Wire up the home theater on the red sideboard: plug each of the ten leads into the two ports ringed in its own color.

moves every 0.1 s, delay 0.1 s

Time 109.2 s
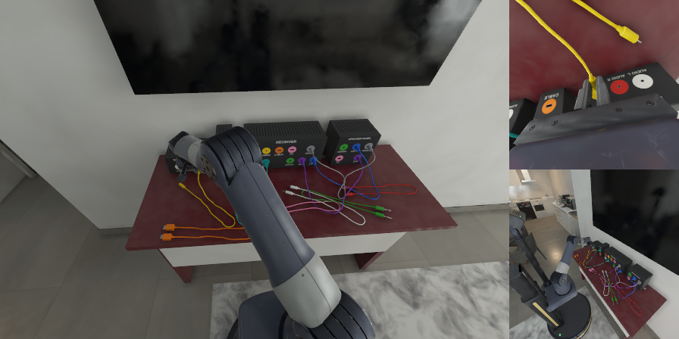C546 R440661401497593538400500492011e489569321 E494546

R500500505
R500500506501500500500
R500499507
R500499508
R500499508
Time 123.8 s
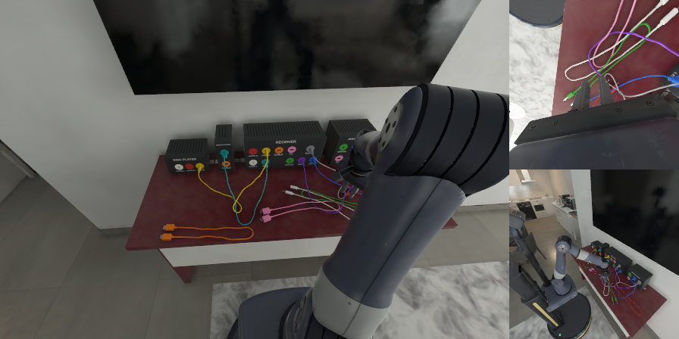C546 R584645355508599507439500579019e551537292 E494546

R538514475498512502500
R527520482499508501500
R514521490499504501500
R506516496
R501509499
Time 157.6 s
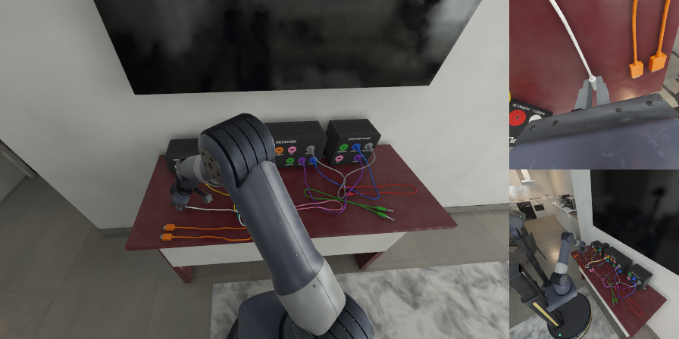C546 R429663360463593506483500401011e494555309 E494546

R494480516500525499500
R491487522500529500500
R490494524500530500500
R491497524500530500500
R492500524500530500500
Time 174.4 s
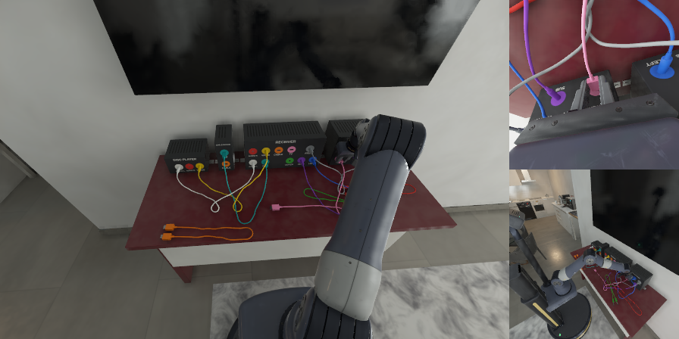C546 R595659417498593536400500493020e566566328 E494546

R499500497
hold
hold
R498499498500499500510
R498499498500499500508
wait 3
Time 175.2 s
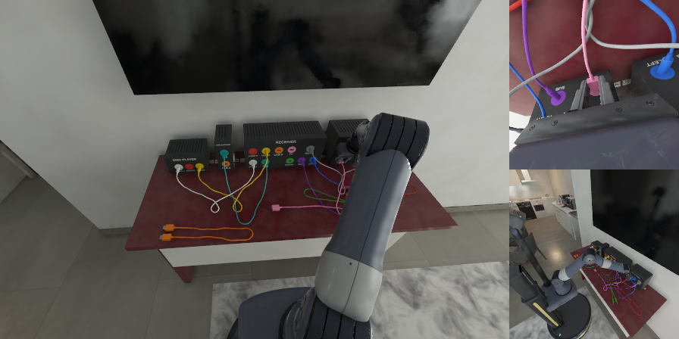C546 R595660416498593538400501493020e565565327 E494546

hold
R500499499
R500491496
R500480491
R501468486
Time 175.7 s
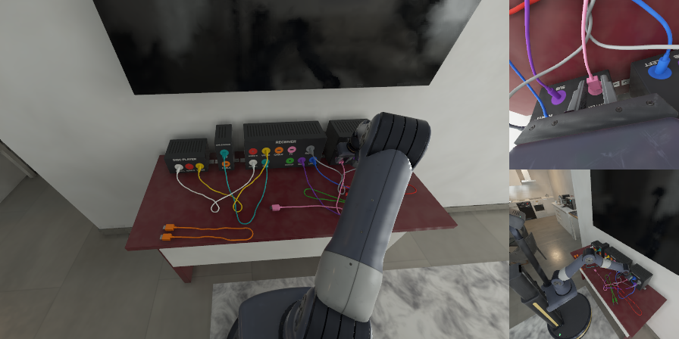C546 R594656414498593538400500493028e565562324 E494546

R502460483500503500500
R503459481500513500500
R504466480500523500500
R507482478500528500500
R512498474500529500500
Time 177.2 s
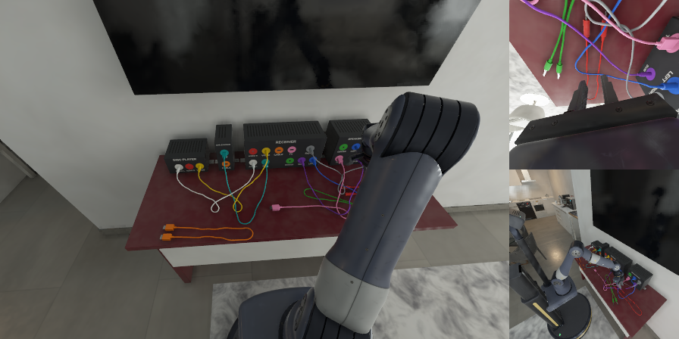C546 R610647377536593510473500596028e559547309 E494546

R512514470500529500500
R513515470500528500500
R514517474500523500500
R514518481500516500500
R512515489500508500500
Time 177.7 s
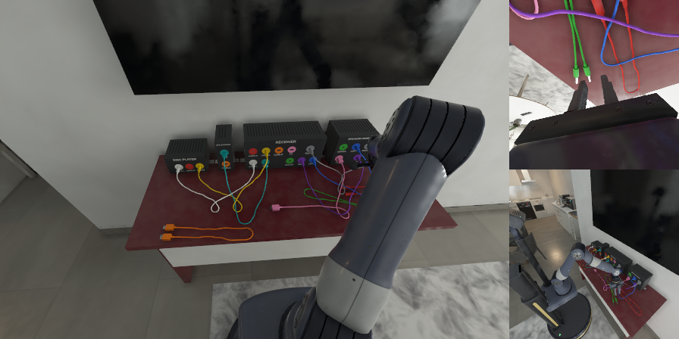C546 R617655362536593492521500598028e564550311 E494546

R507510495
R504506497
R501503499500500500500
R500501500
hold
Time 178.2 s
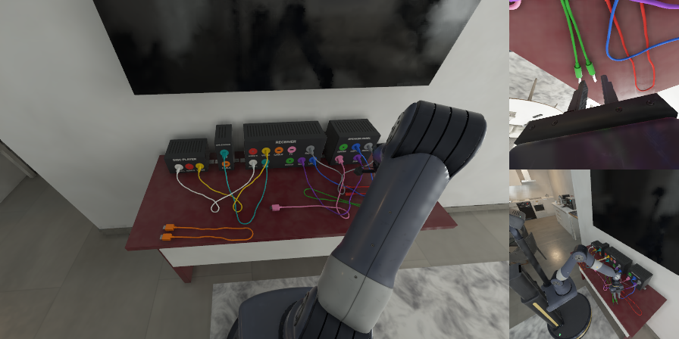C546 R620659360536593490525500597028e566551311 E494546

R500501499
hold
R500502499500500500493
R499506499500501500500
R498511499
R498516499500501500500
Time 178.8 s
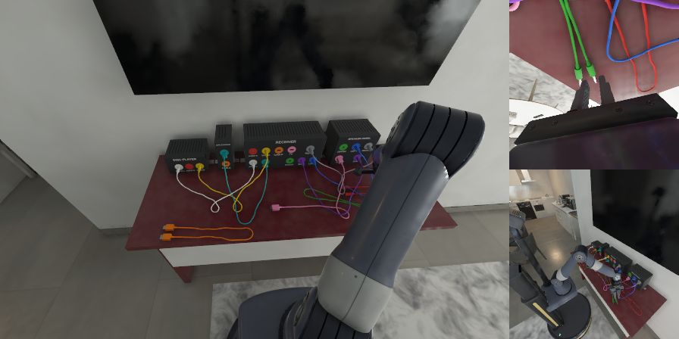C546 R620661360536593490526500596021e566552312 E494546

R499518499
R500517500
R500514500
R500511499
R499507499
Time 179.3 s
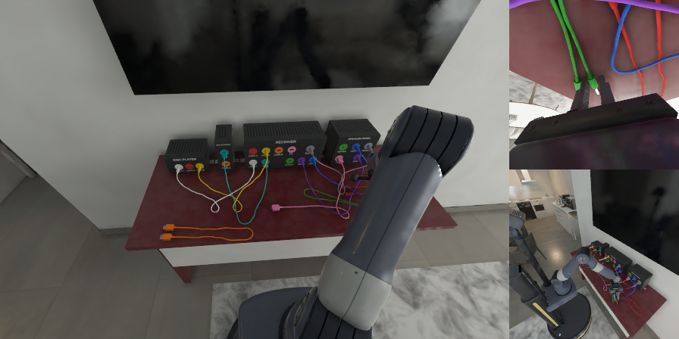C546 R620669360536593490527500596021e569556316 E494546

R500503499
hold
hold
R500503500500500500479
hold
hold
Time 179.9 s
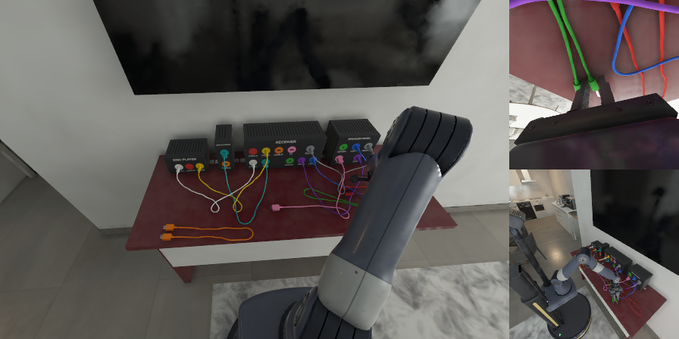C546 R620670360536593490527500596015e569556316 E494546

hold
R500503499
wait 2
R499492499
R497480500
R493465503500496500500
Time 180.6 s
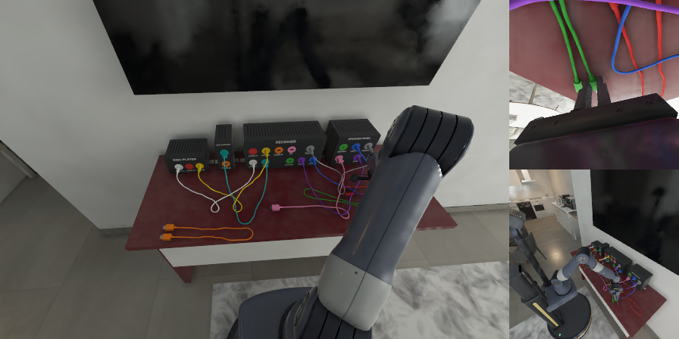C546 R619665360536593490527500596013e567554314 E494546

R490456505500490500500
R486450506500483500500
R482449508500478500500
R474453510500475500500
R466460512500473500500
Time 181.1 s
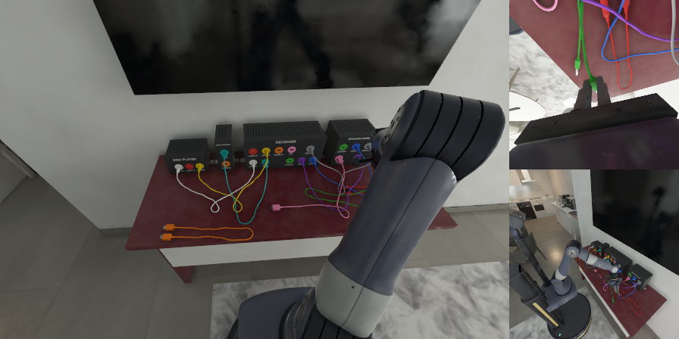C546 R610639364537593503493500600013e555541300 E494546

R459470514500472500500
R455479514500471500500
R453488514500471500500
R452494514500471500500
R452498514500472501500
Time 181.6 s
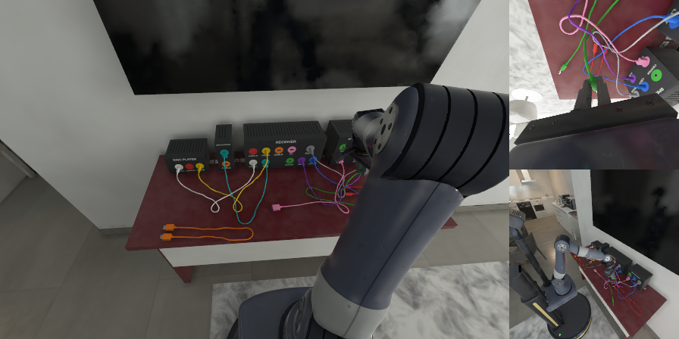C546 R586628372532592521443501582013e544535290 E494546

R450501514500472501500
R450506514500471501500
R451510515500471500500
R453516517500472500500
R455524518500472501500
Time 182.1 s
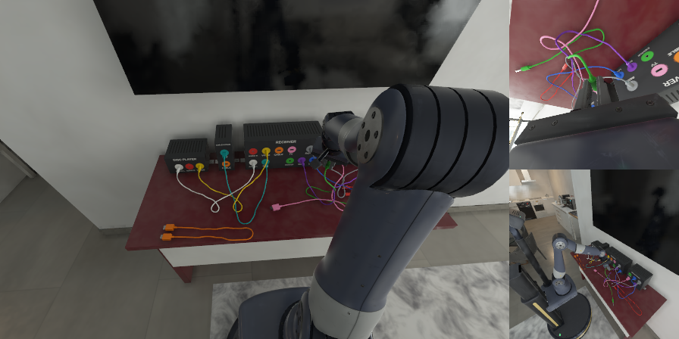C546 R559632380516593534409501541013e539535290 E494546

R460534520500472501500
R467542521500474501500
R473549523500477501500
R479548526501482500500
R486537529501489500500
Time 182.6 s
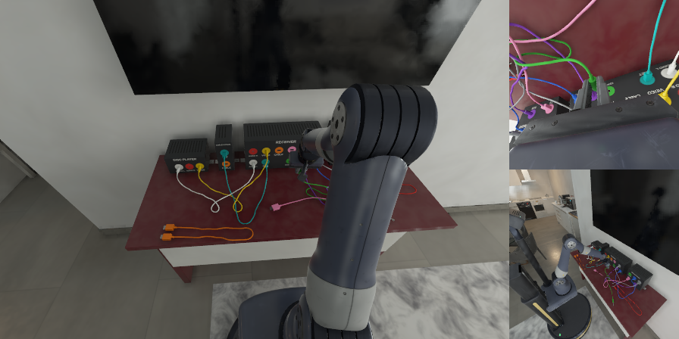C546 R541654392499593537400501496013e538544309 E494546

R492522529
R497510522
R499503513
R500500506
R501501503
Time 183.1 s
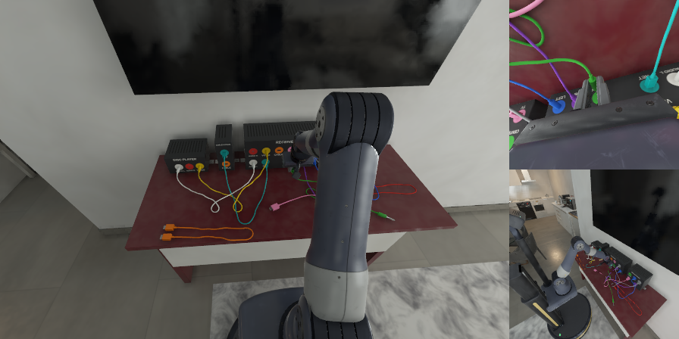C546 R539660403497593537400500493013e538550319 E494546

R501501501
hold
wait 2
R501501501
R502502502
R502502504
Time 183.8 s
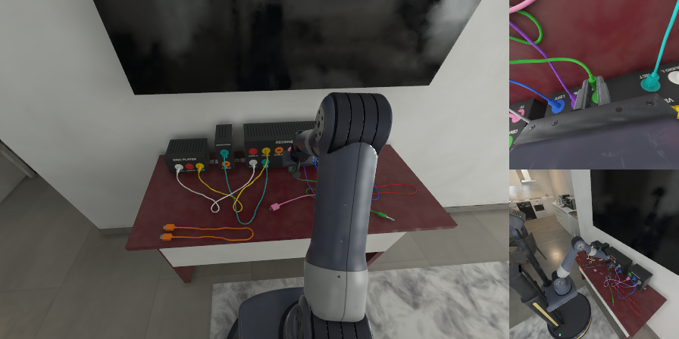C546 R539660404497593537400500493013e538551320 E494546

R501501505
R500501505
R500500505
R500500506
R500501505
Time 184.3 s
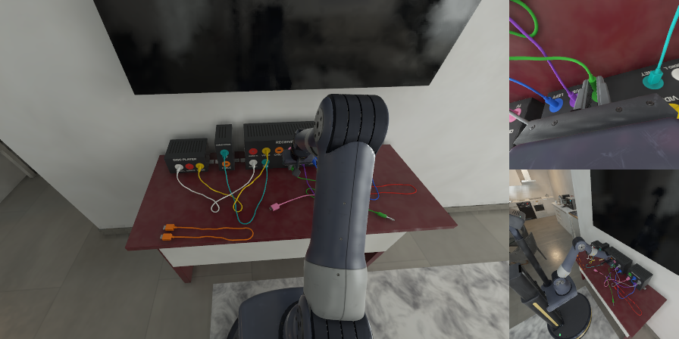C546 R539660407497593537400500492013e538552322 E494546

R500501505
R500500505
R500501507
R500501508
R500501507
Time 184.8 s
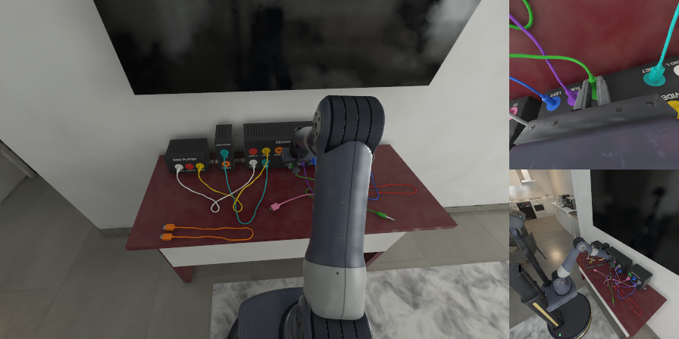C546 R539660409497593537400500493013e538554323 E494546

R500501508
R500501510
R500501511
R500501513
R500501513
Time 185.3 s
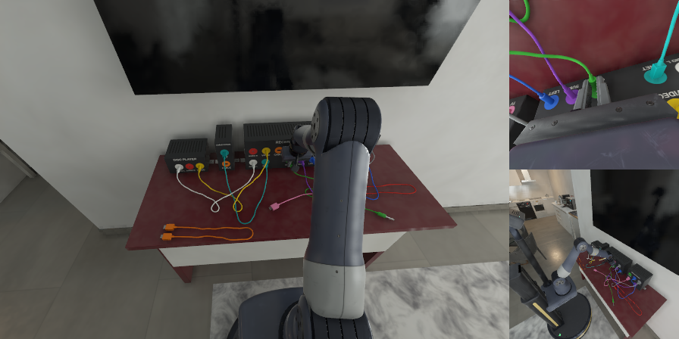C546 R539660411497593536400500492013e538555325 E494546

R500501512
R500501512
R500501512
hold
hold
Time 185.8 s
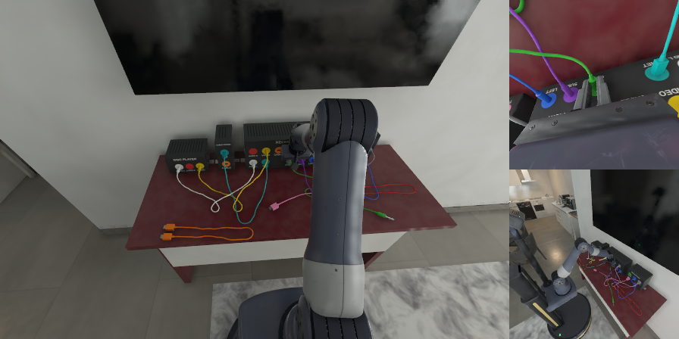C546 R539660413497594535400500493013e538556326 E494546

R501501505
R501501498
R501501497
hold
hold
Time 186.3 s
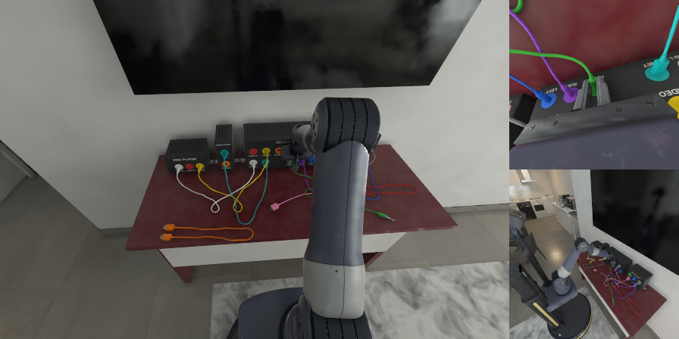C546 R539660412497593537400500493013e538555324 E494546

R501500498500500500519
hold
hold
hold
hold
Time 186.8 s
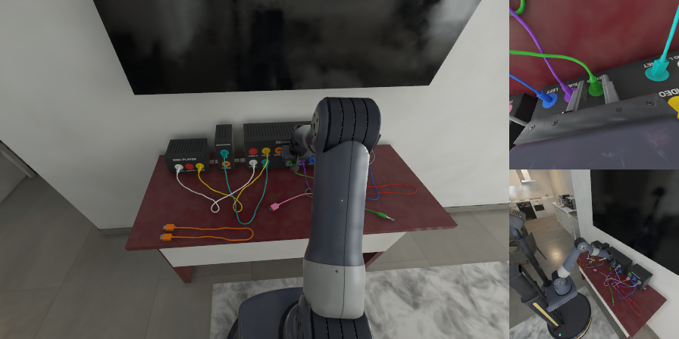C546 R539660412497593537400500493032e538555324 E494546

R500501499
R500499498
R500491495
R501481491
R502469487
R501461484500499500500
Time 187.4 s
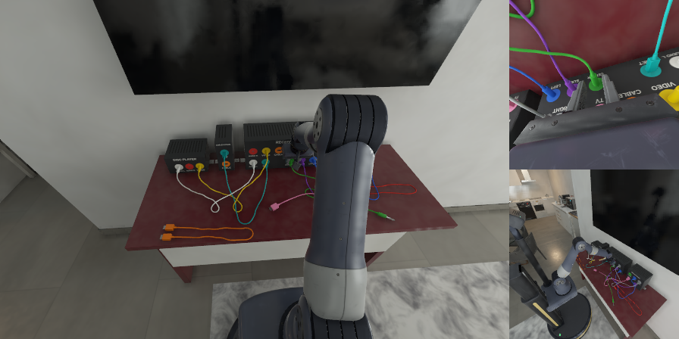C546 R539652408497593537400500493032e538550318 E494546

R500461484500489500500
R499468485500477500500
R496481483500472500500
R493491480500471500500
R491500479499471500500
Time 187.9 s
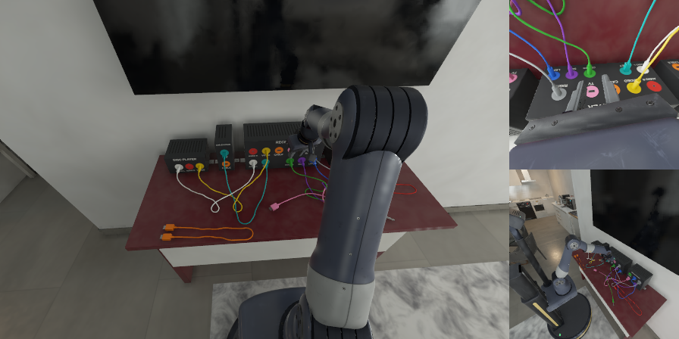C546 R538637399484593534411500455032e540542307 E494546

R491507479499471500500
R490511480500470500500
R490511480500470500500
R491511480500471500500
R492510480500471500500
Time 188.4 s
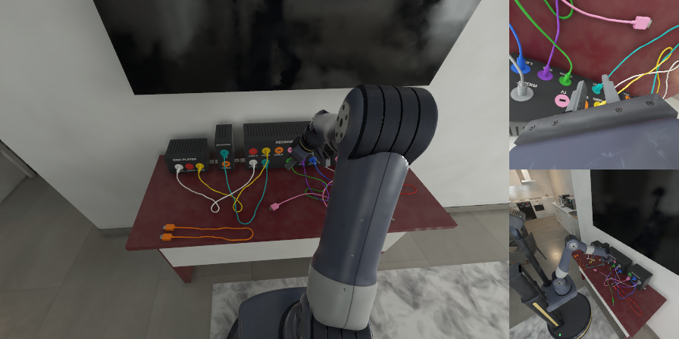C546 R532642388468593520448500415032e542543307 E494546

R492510479500471500500
R492511479500471500500
R492511479500471500500
R492511478500471500500
R492511477500470500500
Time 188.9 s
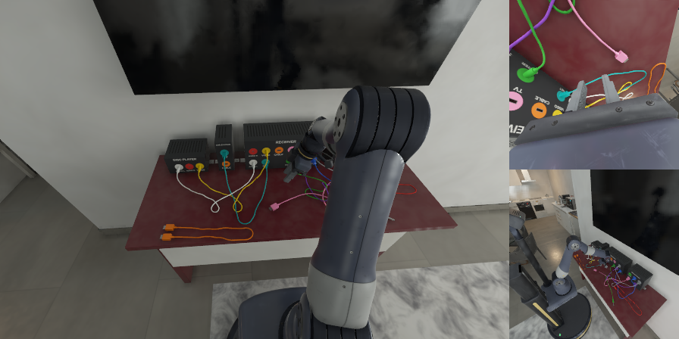C546 R528647377463593500500500400032e541544310 E494546

R492511477499471500500
R491513477499471500500
R490515476500472500500
R489516480500478500500
R488516486500486500500
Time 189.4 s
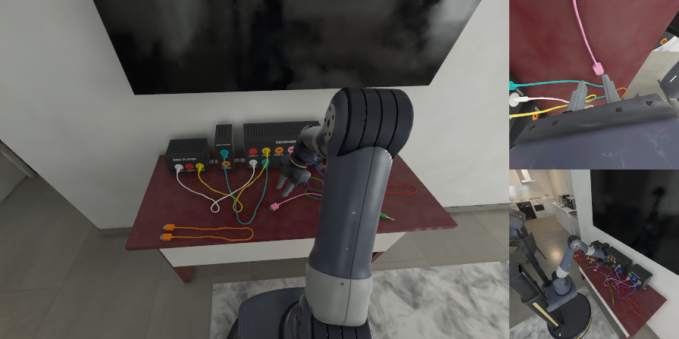C546 R523654365468593481550500413032e538546313 E494546

R490514492500493500500
R493510495
R497505498
R499502499
hold
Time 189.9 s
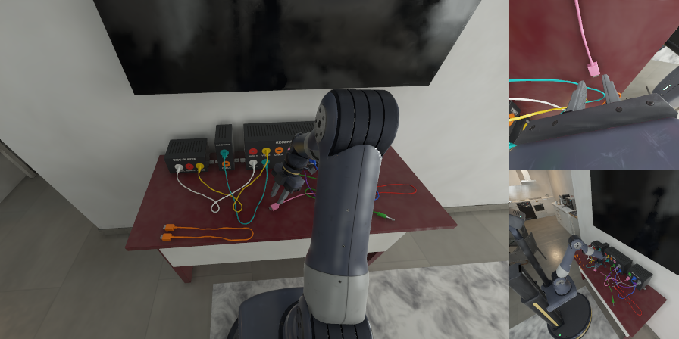C546 R519659363469593479555500417032e537547315 E494546

hold
R500506498500502500500
R499512497500503500500
R500516497500503501500
R500518498
R500518499501501500500
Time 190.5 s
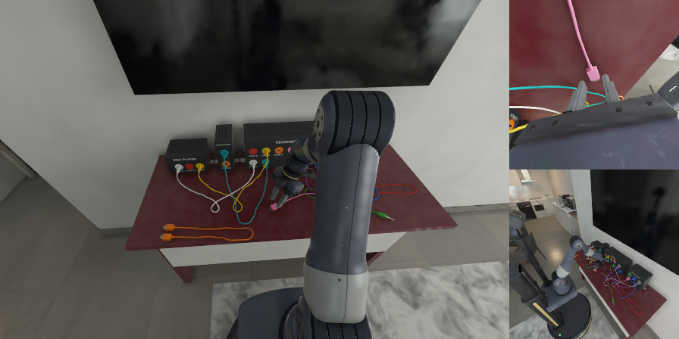C546 R519665362468592480552500414032e537549318 E494546

R500515499
R501511499
R501507499
R500504499
hold
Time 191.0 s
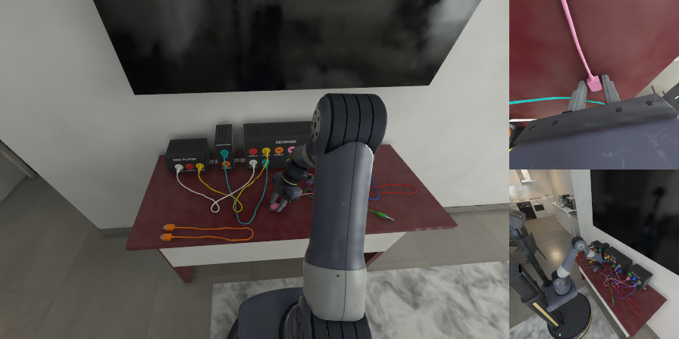C546 R519670362468593481551500414032e537551320 E494546

hold
R500502499500500500468
hold
hold
hold
hold
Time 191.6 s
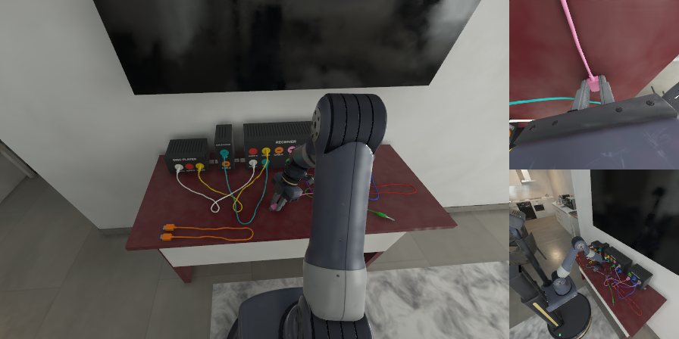C546 R519670362468593481551500414020e537551320 E494546

hold
R500493501500501500500
R500483502500503500500
R502477504500511500500
R504477508500519500500
R507480513500525501500
R509484517500528501500
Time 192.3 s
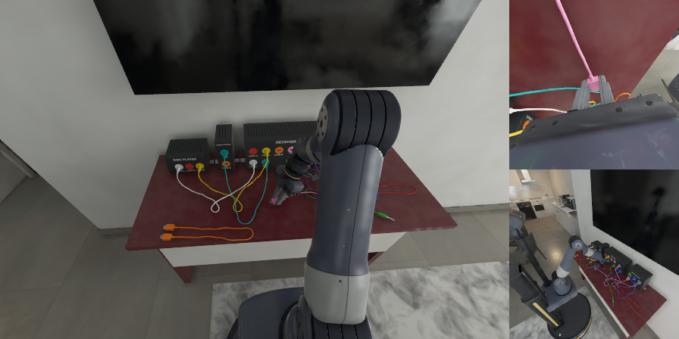C546 R520660365465593488532500405020e539546313 E494546

R510487519500529500500
R511489519501529499500
R511490519501529500500
R511491518500529500500
R512492519500529500500
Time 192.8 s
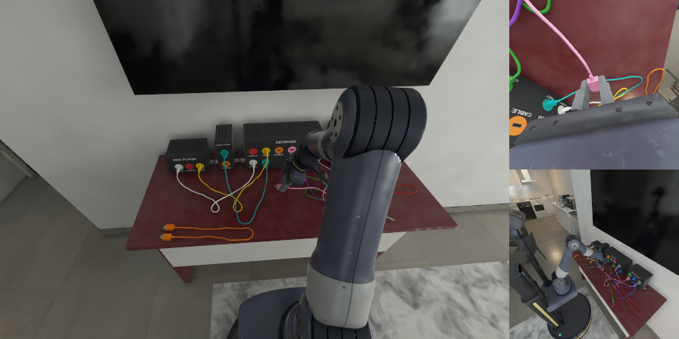C546 R525653375463593509478500402020e541543308 E494546

R512493518500529500500
R512493518500530500500
R512492518501529500500
R512492518501529500500
R512492518500529500500
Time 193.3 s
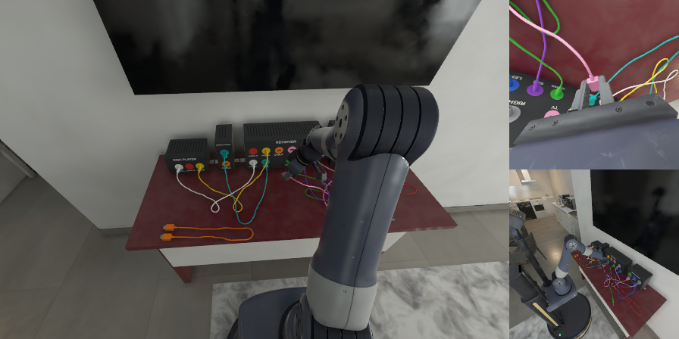C546 R532648385473593527430500429020e540541305 E494546

R513492519500530500500
R514491520500530500500
R512492522500529500500
R510494525500527500500
R506499526500521500500
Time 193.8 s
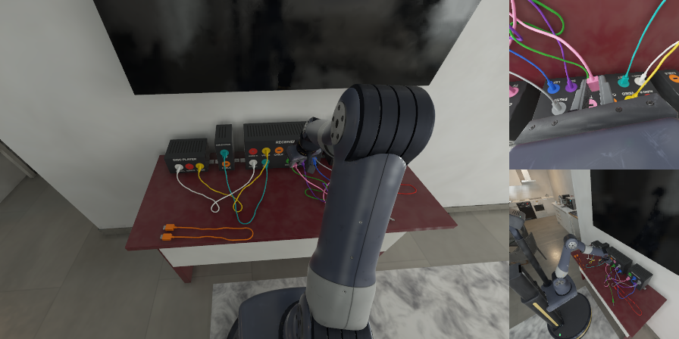C546 R539643397491593536403500476020e539543308 E494546

R502503526500513500500
R500503520501506500500
R499502511
R500500505
R500501503
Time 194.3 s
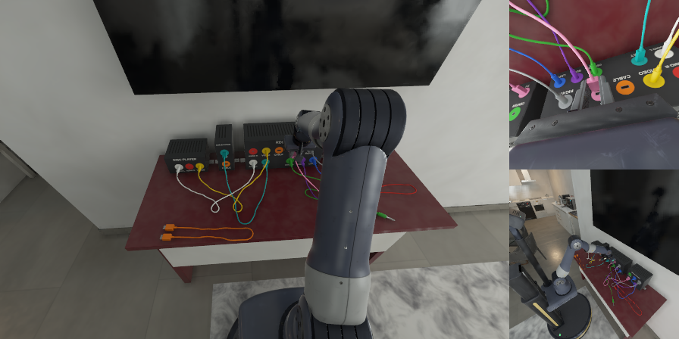C546 R539644407498593538400501493020e538547314 E494546

hold
hold
hold
R500500500
R500500502499500500500
R500500504
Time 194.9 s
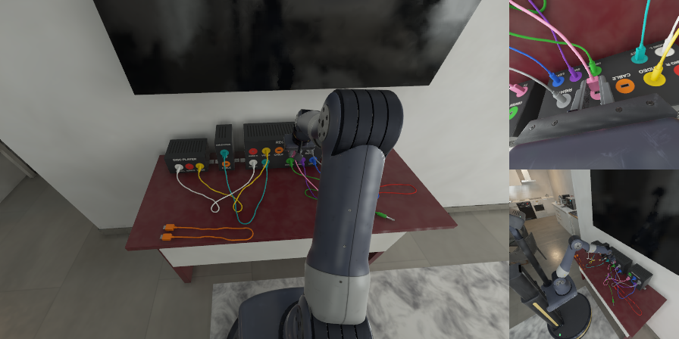C546 R539644409498593537400500493020e538547315 E494546

R500500505
R500501504
R500501505
R500501507
R499501508
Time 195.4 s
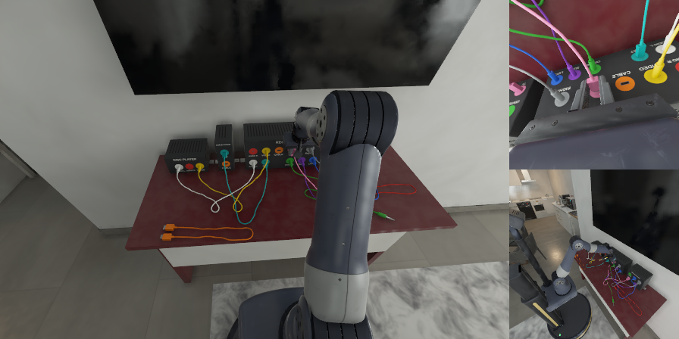C546 R539644411498593536400500493020e538549317 E494546

R499501510
R499501512
R499501513
R499501515
R500501513
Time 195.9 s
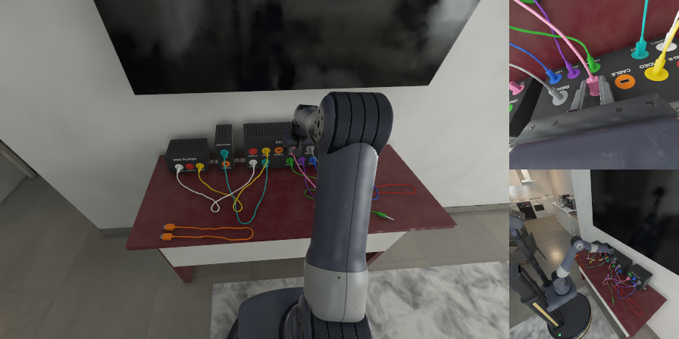C546 R539643413498594534400500493020e538550319 E494546

hold
hold
R500501505
R501501499
R501501497
hold
